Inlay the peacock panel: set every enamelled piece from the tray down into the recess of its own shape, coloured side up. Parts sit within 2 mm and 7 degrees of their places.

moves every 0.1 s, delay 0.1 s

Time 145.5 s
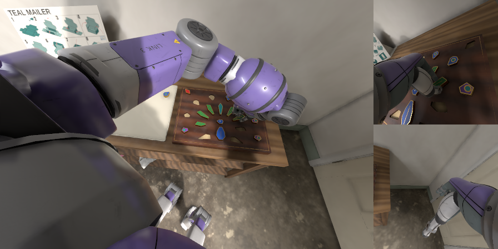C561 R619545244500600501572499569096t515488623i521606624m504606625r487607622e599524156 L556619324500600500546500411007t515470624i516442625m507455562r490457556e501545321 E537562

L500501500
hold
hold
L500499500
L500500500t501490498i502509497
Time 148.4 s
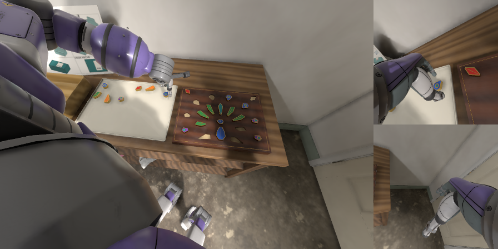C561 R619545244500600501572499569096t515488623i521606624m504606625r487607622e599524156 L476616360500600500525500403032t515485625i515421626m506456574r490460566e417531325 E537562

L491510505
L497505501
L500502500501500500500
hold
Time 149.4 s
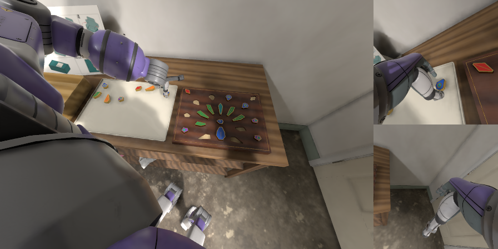C561 R619545244500600501572499569096t515488623i521606624m504606625r487607622e599524156 L471621363500600500523500403027t515482625i515424626m506456574r490460566e414532324 E537562

L500507500t500495500i500507500
L500506500t500495500i500507500
L500505500t500495500i500507500
L500504500t500495500i500507500
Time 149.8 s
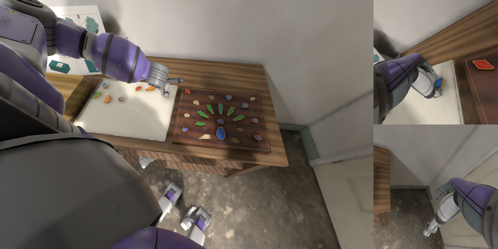C561 R619545244500600501572499569096t515488623i521606624m504606625r487607622e599524156 L470624363500600500524500403018t515477625i515431626m506456574r490460566e415533324 E537562

L500503500t500495500i500508500
L500502500t501495499i501507498
Lt501488496i502513495m500500497r500500497
Lt502481494i503519493
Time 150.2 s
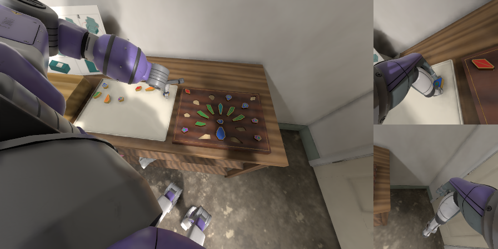C561 R619545244500600501572499569096t515488623i521606624m504606625r487607622e599524156 L471625363500600501523501403013t515474625i515436627m506456574r490460566e416533325 E537562

L500501499t502481494m501500497r500500497
Lm501500497r500500497
Lm500500497
Li503519493m500500497r500500497
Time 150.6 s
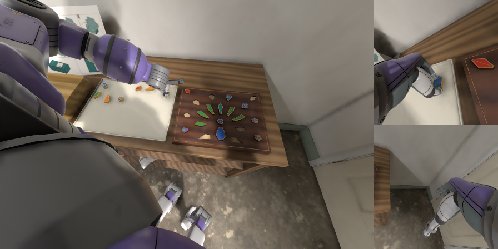C561 R619545244500600501572499569096t515488623i521606624m504606625r487607622e599524156 L471625363500600500524500403011t515473624i515436626m507456571r490459562e416534325 E537562

hold
L500498500m500500497r500499497
L500490500
L502481501500502500500
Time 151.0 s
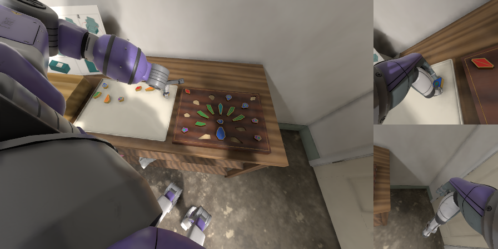C561 R619545244500600500572499569096t515488623i521606624m504606625r487607622e599524156 L470625362500600500523500403012t515473624i515437626m507456567r490459559e416534325 E537562

L507476502500507500500t501482495i503518494m500500497r500499498
L514476505500513500500
L522481506500522500500
L529486507500530500500m500499499r500499499
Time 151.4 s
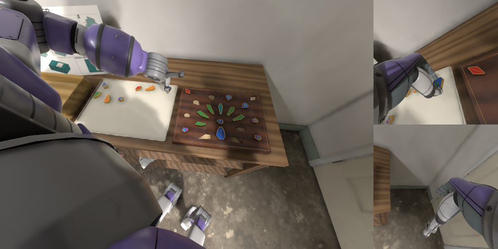C561 R619545244500600501572499569096t515488623i521606624m504606625r487607622e599524156 L475615364500600500510500400012t515473624i515437626m507456564r490458556e413531323 E537562

L535491507500536500500
L538496506500538500500
L540498504500539500500e513493509
L540499501500539499500e518494511
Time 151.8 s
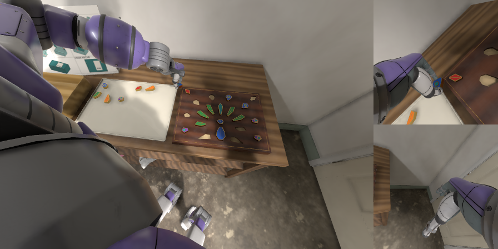C561 R619545244500600501572499569096t515488623i521606624m504606625r487607622e599524156 L487612366499600500465500406012t515473624i515437626m507455563r490457556e414530324 E537562

L540499497499540499500e521495512
L538501494499538500500e525495513
L534499494500534500500e528491513
L529499493501530500500
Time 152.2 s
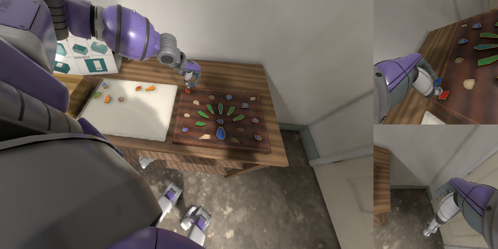C561 R619545244500600500572499569096t515488623i521606624m504606625r487607622e599524156 L506612365499600499416499446012t515473624i515437626m507455563r490457556e423527329 E537562

L527499492501529499500e522504508
L529501489500531500500e517520505
L529502487500532500500
L527504485500531500500
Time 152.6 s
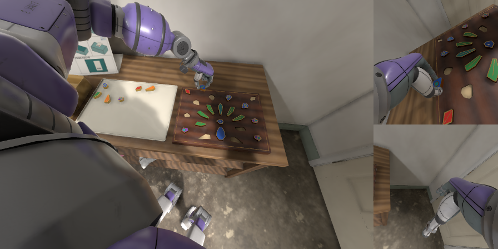C561 R619545244500600501572499569096t515488623i521606624m504606625r487607622e599524156 L517612363499600500402499481012t515473624i515437626m507455563r490457556e433530333 E537562

L525505486500529499500
L519509488499523499500
L514510491500516499500
L507507495501508500500
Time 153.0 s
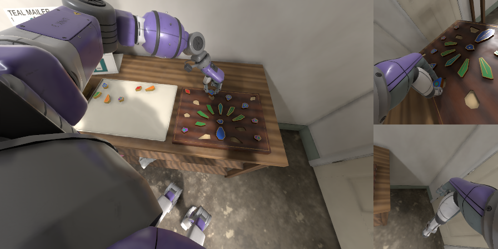C561 R619545244500600500572499569096t515488623i521606624m504606625r487607622e599524156 L528615356500600500403500524012t515473624i515437626m507455563r490457556e444538335 E537562

L503504498500504500500
L500503500
hold
L500501500
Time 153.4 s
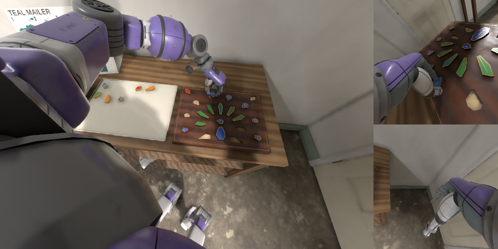C561 R619545244500600501572499569096t515488623i521606624m504606625r487607622e599524156 L529617356500600500405500530012t515473624i515437626m507455563r490457556e447540335 E537562

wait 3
L500500500
L501501500
L501503500501499500500
L500504500
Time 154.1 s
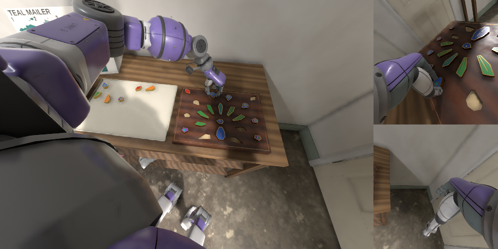C561 R619545244500600501572499569096t515488623i521606624m504606625r487607622e599524156 L530618356500600500404500529012t515473624i515437626m507455563r490457556e447541335 E537562

L500503500
L500502500
L500502500
L500501500
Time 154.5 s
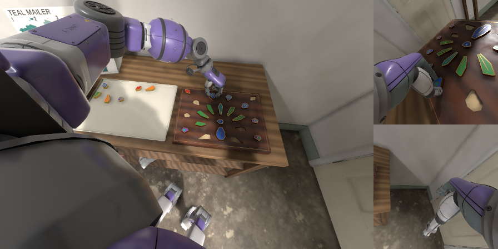C561 R619545244500600501572499569096t515488623i521606624m504606625r487607622e599524156 L530619355500600501404500529012t515473624i515437626m507455563r490457556e447541335 E537562

hold
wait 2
L500500500t501491498i502509497
L500501500t499500500i500501500
L500500500t500501500i500499500
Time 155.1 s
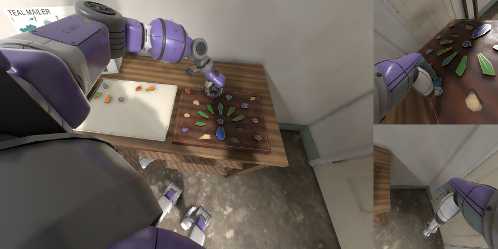C561 R619545244500600501572499569096t515488623i521606624m504606625r487607622e599524156 L530619356500600501404500529012t515473624i515437626m507455563r490457556e447542335 E537562

L500498500t500501500i499499500
L500493500t501501500i500498500e499493501
L498488500t500502500i500497500e498490502
L491487502499502501500t500508500i500491500m500502503r500502504
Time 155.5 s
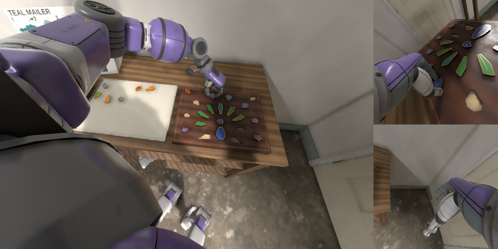C561 R619545244500600500572499569096t515488623i521606624m504606625r487607622e599524156 L530618355500600501404500529015t515475624i515435626m507455563r490457556e447541335 E537562

L482490504499504501500t500508500i500490500m500500506r500501505
L468493508500506500500t500505500m500500506r500501505
L457495510500509500500m500500506r500501505
L448497512500511500500m500501505r500501505
